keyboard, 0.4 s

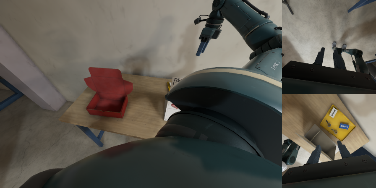R 344 223 553, -1 100 0, 69 1 73, 54. L -446 429 -118, 0 100 0, 69 -1 72, 29. Base. Head -46 46. Camera 602, 0 72 69, 100 0 0

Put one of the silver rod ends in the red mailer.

B -13 -24 3.9
